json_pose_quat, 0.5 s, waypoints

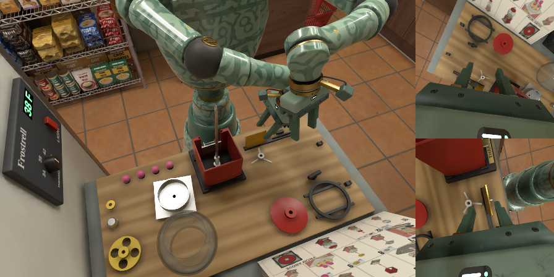R 386 51 101, -1 -42 -91, -100 2 0, 43. L 513 73 259, 30 9 -95, 29 -96 0, 51. Base. Camera 788 -261 792, -53 15 -84, 34 94 -4
{"right": {"position": [0.386, 0.051, 0.101], "rotation": [0.154, 0.684, -0.698, 0.147], "gripper": 0.043}, "left": {"position": [0.513, 0.073, 0.259], "rotation": [0.023, -0.977, -0.144, -0.156], "gripper": 0.051}, "base": [0.000, 0.000, 0.000]}

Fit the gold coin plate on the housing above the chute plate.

{"right": {"position": [0.386, 0.040, 0.064], "rotation": [0.150, 0.689, -0.693, 0.151]}}
